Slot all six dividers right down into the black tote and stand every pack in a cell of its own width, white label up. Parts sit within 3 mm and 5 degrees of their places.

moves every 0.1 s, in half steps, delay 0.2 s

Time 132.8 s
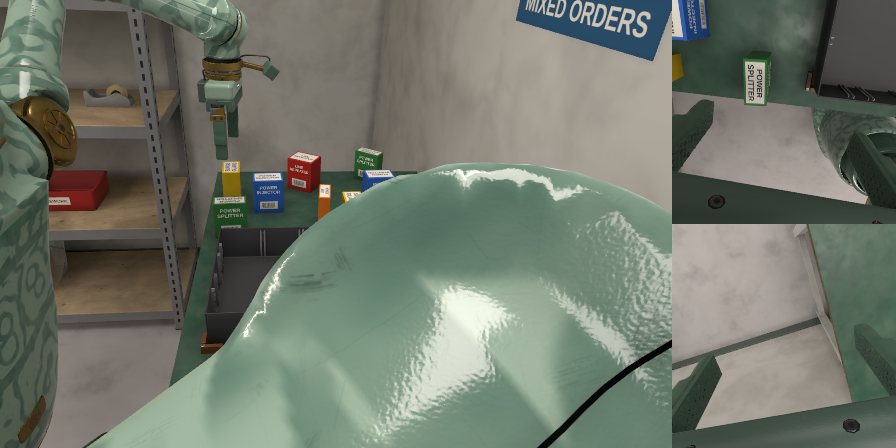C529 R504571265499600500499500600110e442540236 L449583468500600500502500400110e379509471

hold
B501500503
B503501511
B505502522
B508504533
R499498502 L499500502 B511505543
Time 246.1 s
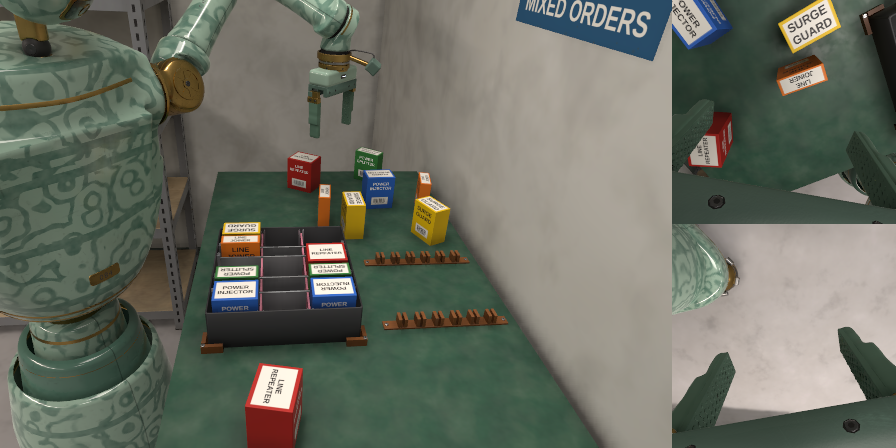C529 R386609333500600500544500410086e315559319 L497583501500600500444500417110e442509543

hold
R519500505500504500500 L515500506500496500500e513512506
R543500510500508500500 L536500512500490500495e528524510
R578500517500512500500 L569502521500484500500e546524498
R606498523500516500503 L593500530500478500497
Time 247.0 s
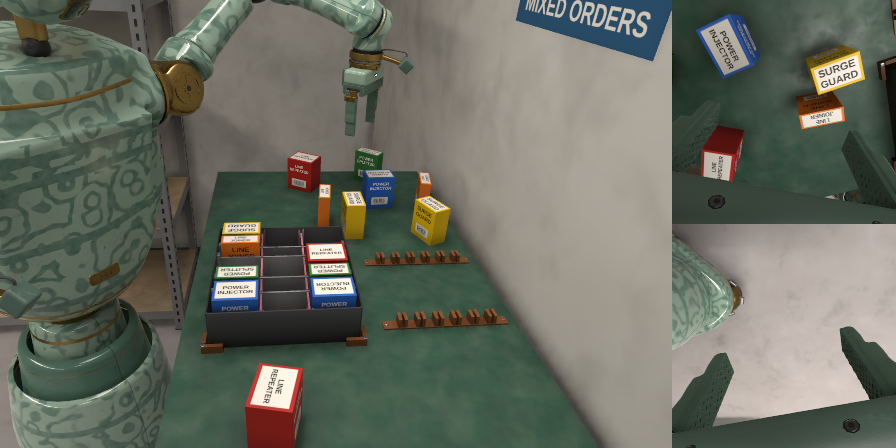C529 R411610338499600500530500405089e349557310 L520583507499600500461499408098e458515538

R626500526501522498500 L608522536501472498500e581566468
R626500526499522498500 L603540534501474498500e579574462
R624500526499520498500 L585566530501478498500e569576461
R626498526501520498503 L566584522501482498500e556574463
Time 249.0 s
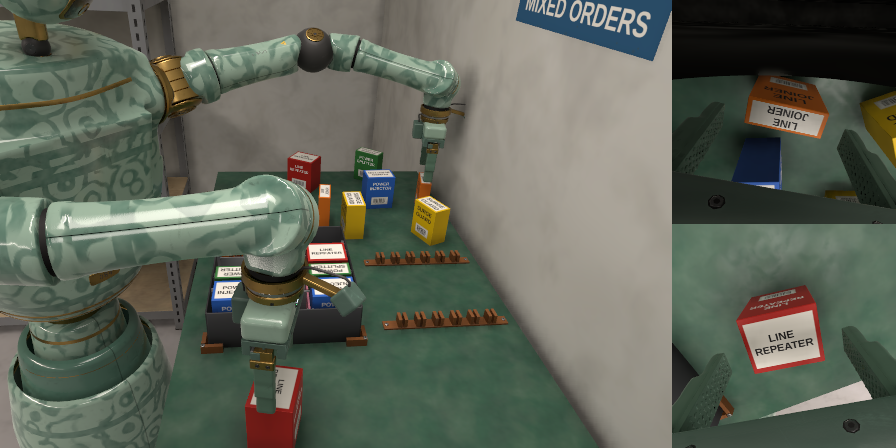C529 R483612354499600500489500401092e413557341 L557616519499600501492500400094e487547524

L500508500
hold
L498498499
hold
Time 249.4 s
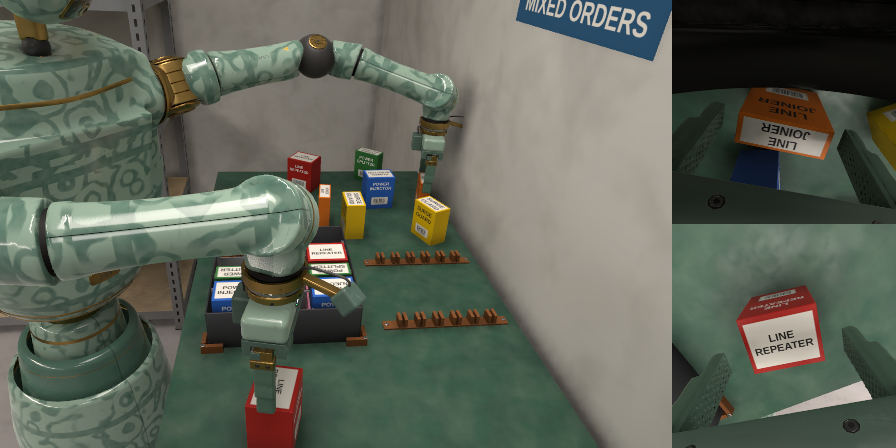C529 R483612354499600500489500401092e413557341 L557621519499600500492500400094e487548523

hold
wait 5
L498498499501500498471
hold
hold
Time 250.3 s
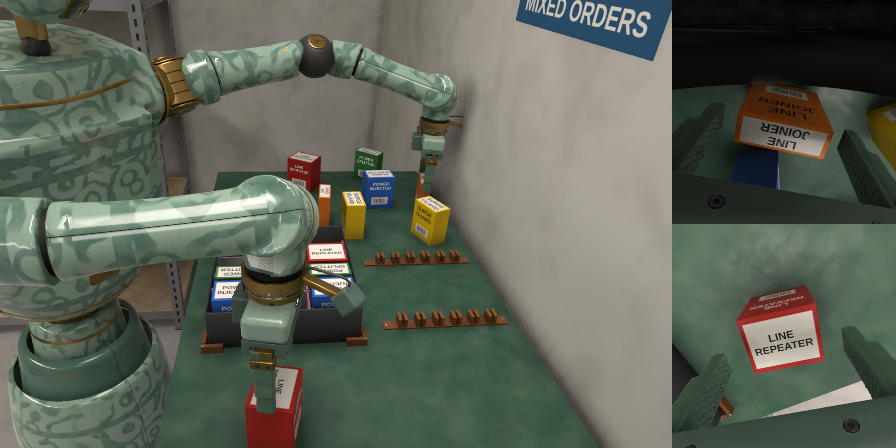C529 R483612354499600500489500401092e413557341 L557621518499600500492500400094e487548524

hold
L498488501
L498468501499502502495
L493440494500504500500
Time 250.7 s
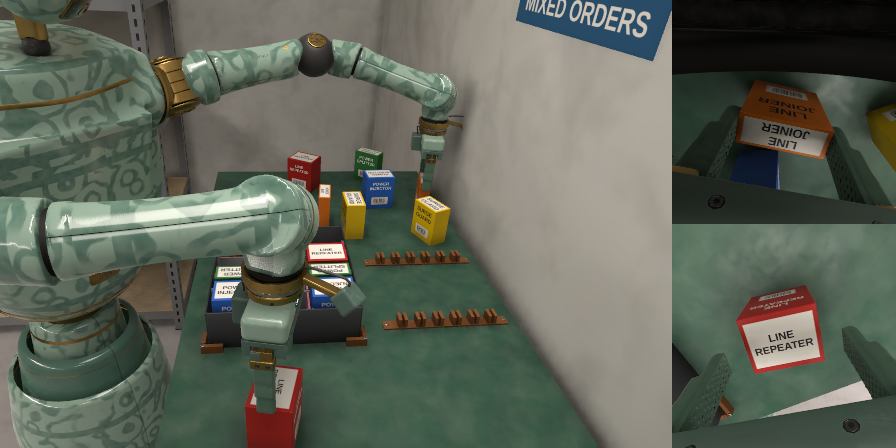C529 R483612354499600500489500401092e413557341 L557620518500600501492501400069e487548524

L483410479500510500500
L466404459500520500500
L445418435499534502500
L432446417499544502500
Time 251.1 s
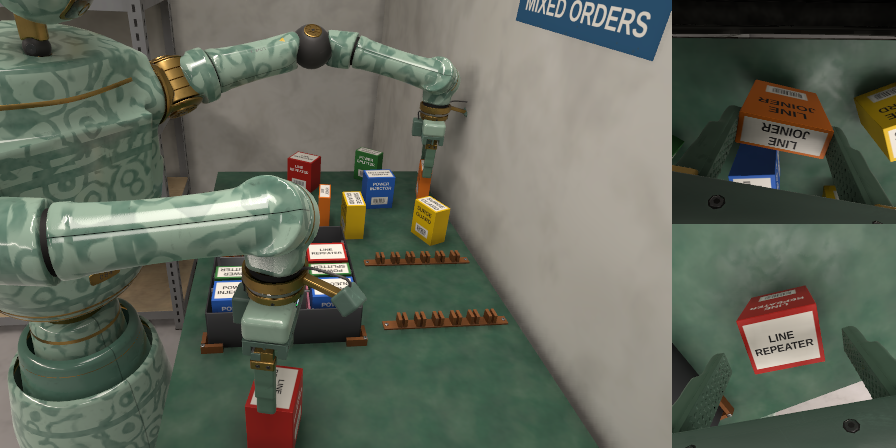C529 R484612354499600500489500401092e413557341 L555606515500600500486500401069e483540528

L424470407499548502500
L420486399499550502500e485494517
R498498499 L420496399499552502500
L420500399499552502500
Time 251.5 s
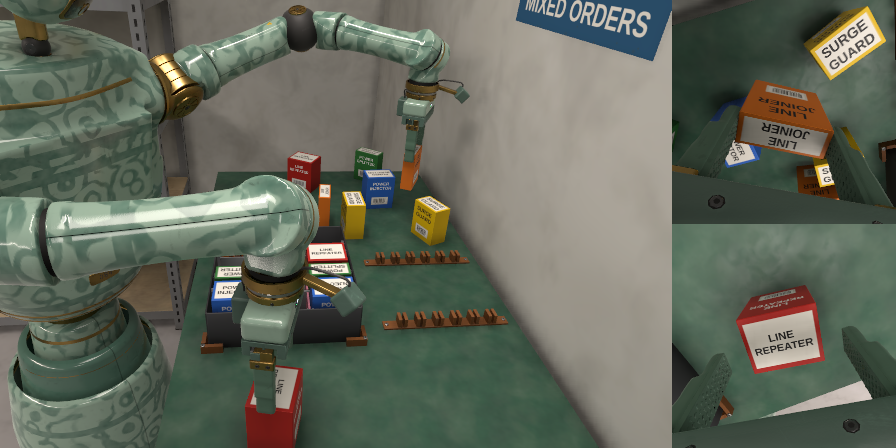C529 R483612354499600500489500401092e413557341 L540596497500600501455501410069e477536534

L418498397499552502500
L417498396499554502500
L418500397498552501500e514478464
L419500395498552501500e519480455
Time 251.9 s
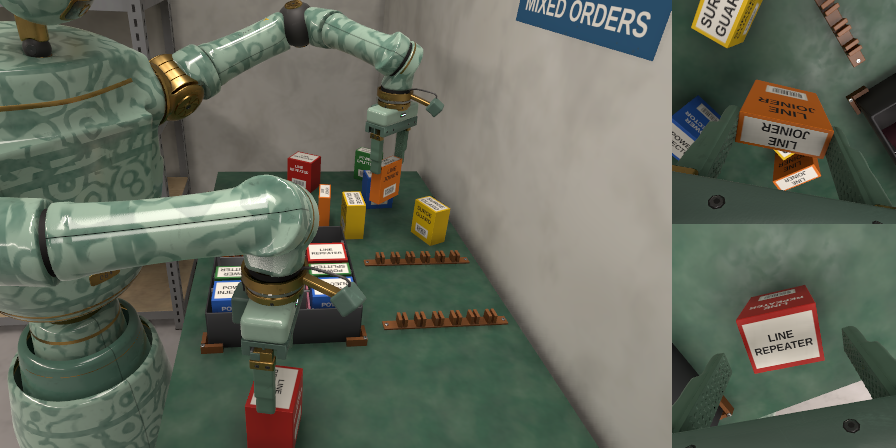C529 R483612354499600500489500401092e413557341 L523595476500600501425501434069e478531530

L418498397499552502500e519476445
L423500404499550502500
L434500417499542502500
L449500438498532501500
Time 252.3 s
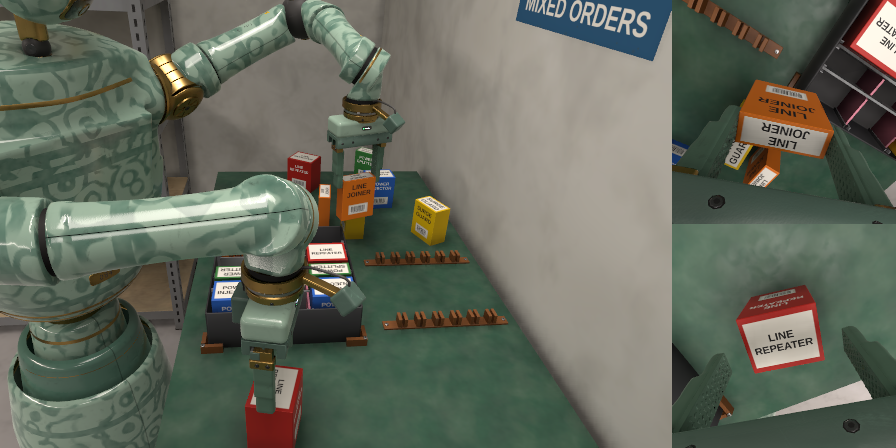C529 R483612354499600500489500401092e413557341 L506595454500600501406501467069e481526519

L464500457498522501500
L480502476499512502500
L490504491
L497504497
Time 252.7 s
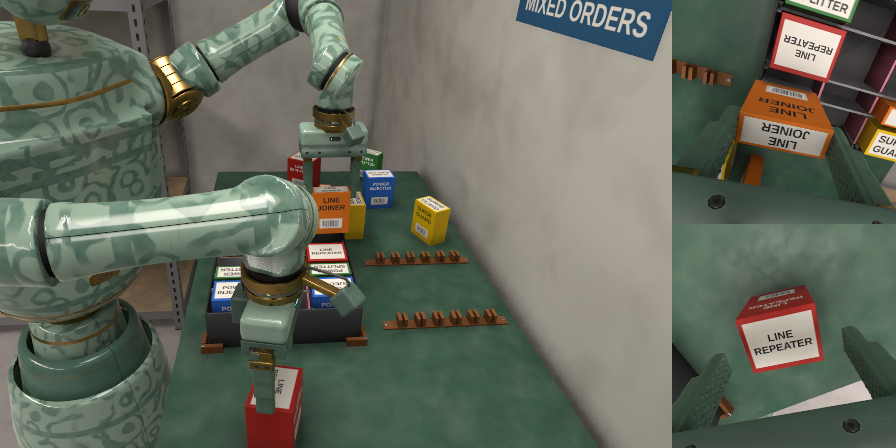C529 R483612354499600500489500401092e413557341 L497595443500600501401500487069e483523511

hold
hold
hold
R498510501 L495502503498500499500
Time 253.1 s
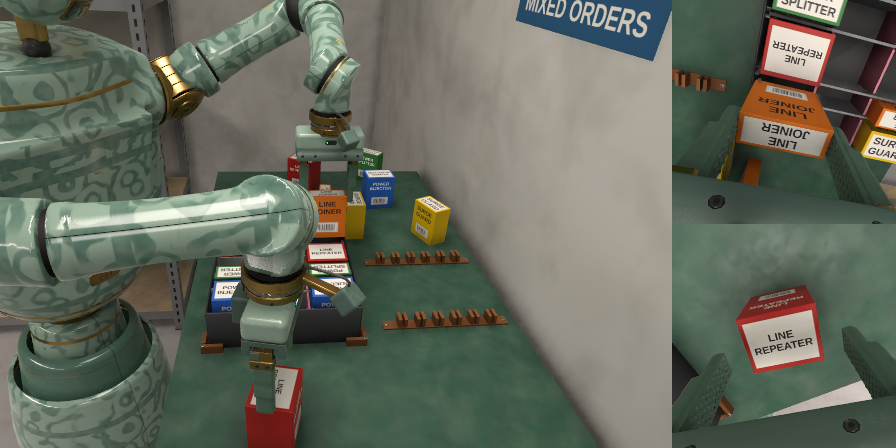C529 R483612354499600500489500401092e413557341 L496596442499600501401500488069e483523511

R497520503 L495506505498500501500
R497532503 L495514505
R499538502498502499500 L498522501
R498532501 L500528500e510518501
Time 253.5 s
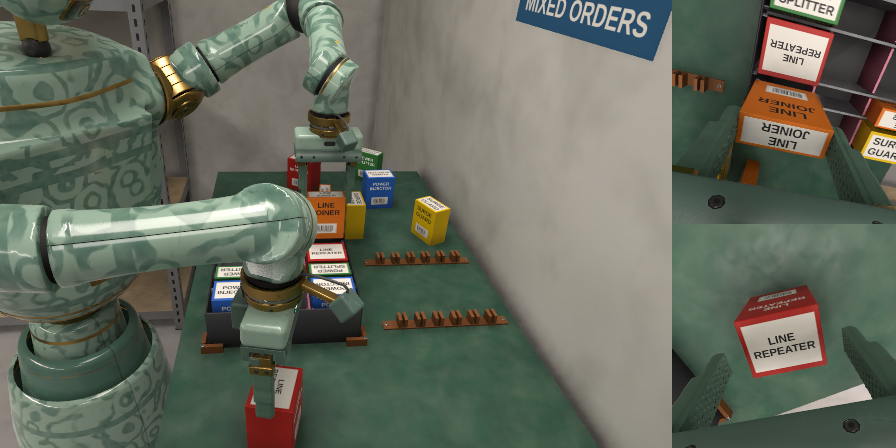C529 R483616354499600500489500401092e412560340 L495598442499600500401499488069e483524512

R498518501 L500528500
L498528501
R500502500 L498528501
L498532499
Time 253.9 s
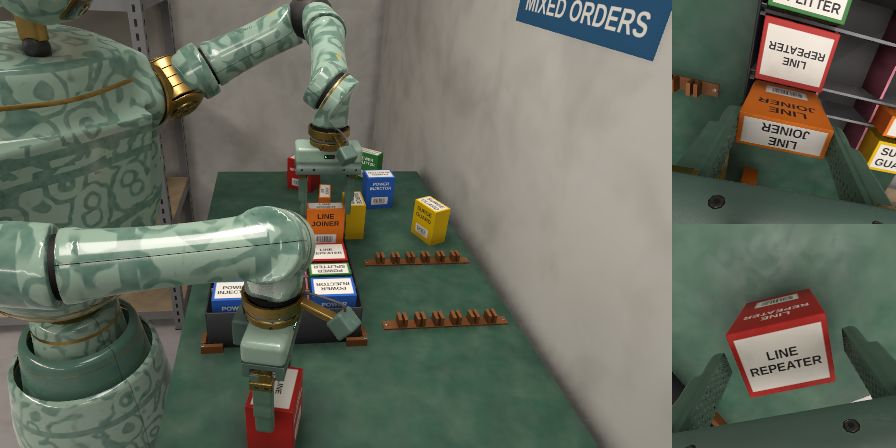C529 R483621354499600499488499401092e412563340 L495604442499600500401499488069e485527511

L500540500
R498498501 L500548500
L498552501
L498542501e511526497
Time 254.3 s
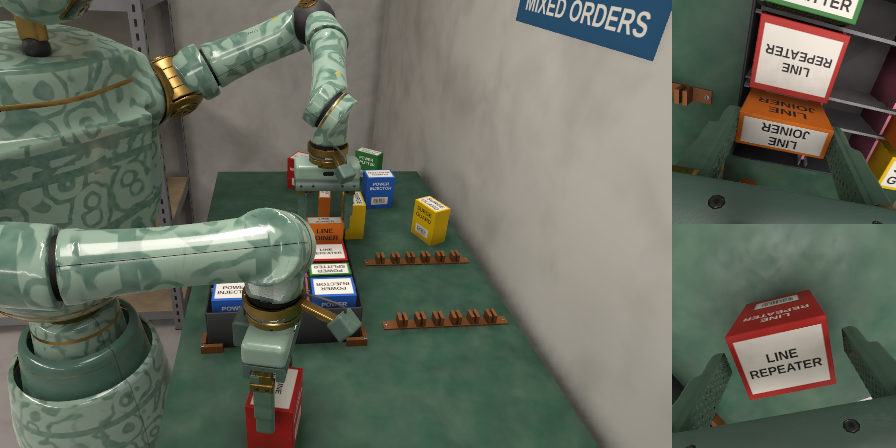C529 R483621354499600499488499401092e412563340 L495613442499600500401499488069e487531509

L500526500
L500510500
hold
L498500501
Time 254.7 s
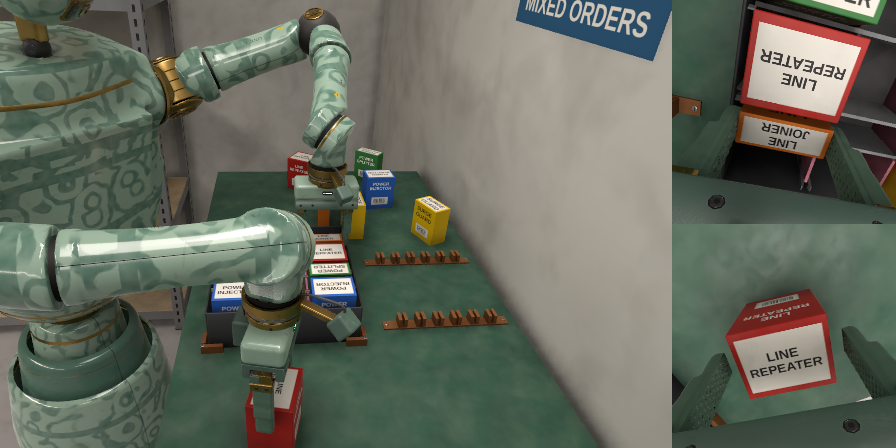C529 R483621354499600499488499401092e412563340 L495619442499600499401499488069e489534508

hold
R500498500500500500473 L499500502500500500517
hold
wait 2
R498496501 L498496499
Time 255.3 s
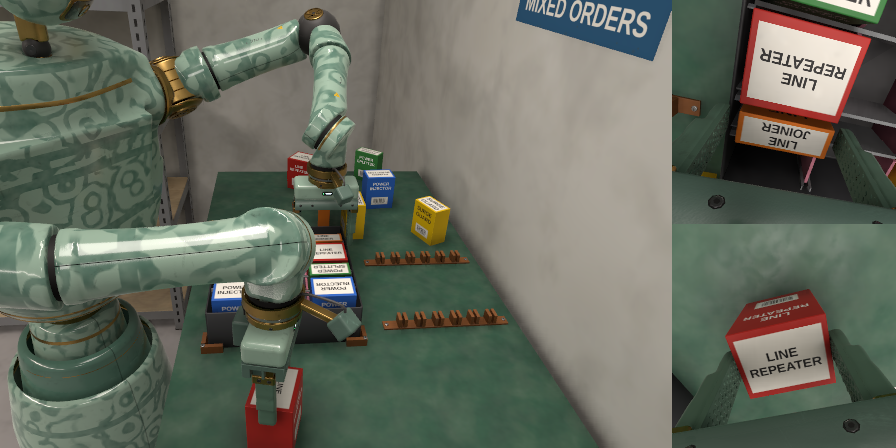C529 R483621354499600499488499401069e412563340 L495620442499600499401498488086e489535509

R498482501500500500495 L498480499
R499460502 L498462508500498500500
R495426511500506500500 L494454544500488500500
R491402526500514500500 L487456586500476500500
R483400553500526500500 L484468612500468500500e451522619
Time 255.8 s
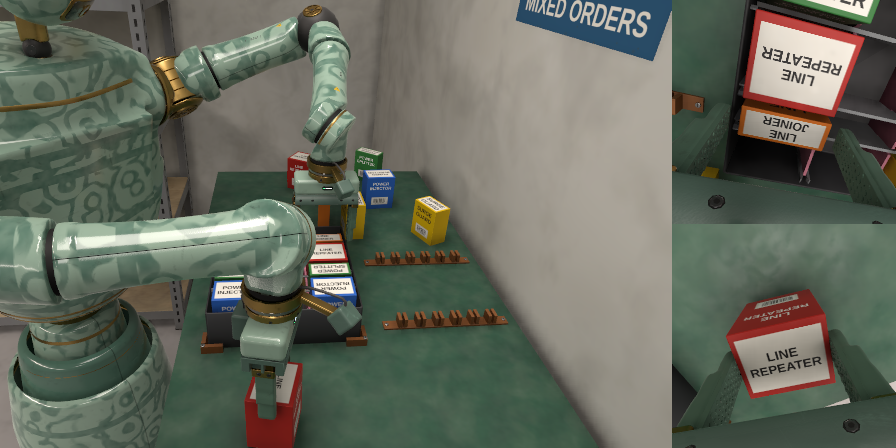C529 R483615354499600500488499401069e412558340 L495614444499600500401499487086e486532514

R474418578500540500500 L481484621500466500497e442554627
R469446591500548500500 L481494621502466501500e437588624
R466468601500552500500 L480498619504466501500e430634611
R466484603500554500500 L480502611504468501500
